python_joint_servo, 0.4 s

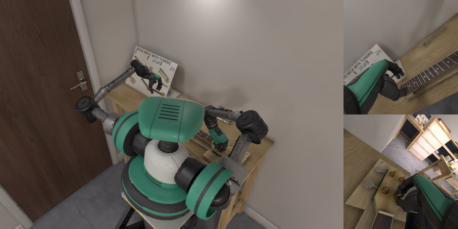R joints 120 -3 -124 86 115 -96 172, 424 -15 921, -1 1 -100, -13 -99 -1, 8, tips 14 35 124, 24 60 125, 6 56 125, -10 43 56, -22 42 51. L joints 115 103 -88 114 88 -75 11, 417 462 1081, -1 0 -100, -100 1 1, 33, tips 15 -23 124, 23 -71 125, 6 -71 125, -10 -40 66, -21 -39 60. Torso joints 250. Base. Camera -370 -400 1890, 56 51 -65, 68 -73 0
right.servo_j([2.092, -0.048, -2.162, 1.497, 2.005, -1.681, 2.997])
right.gripper.move(0.008)
right.move_thumb(0.014, 0.035, 0.124)
right.move_index(0.024, 0.060, 0.125)
right.move_middle(0.006, 0.056, 0.125)
right.move_ring(-0.010, 0.043, 0.056)
right.move_little(-0.022, 0.042, 0.051)
left.servo_j([2.014, 1.795, -1.527, 1.988, 1.531, -1.306, 0.191])
left.gripper.move(0.033)
left.move_thumb(0.015, -0.023, 0.124)
left.move_index(0.023, -0.071, 0.125)
left.move_middle(0.006, -0.071, 0.125)
left.move_ring(-0.010, -0.040, 0.066)
left.move_little(-0.021, -0.039, 0.060)
torso.move(0.250)
base.move(0.000, 0.000, 0.000)

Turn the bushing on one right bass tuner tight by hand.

right.servo_j([2.120, -0.031, -2.149, 1.552, 1.953, -1.667, 2.933])
right.gripper.move(0.007)
right.move_thumb(0.014, 0.034, 0.124)
right.move_ring(-0.010, 0.042, 0.056)
left.servo_j([2.016, 1.795, -1.524, 1.987, 1.533, -1.309, 0.191])
left.move_thumb(0.015, -0.022, 0.124)
left.move_index(0.024, -0.071, 0.125)
torso.move(0.249)
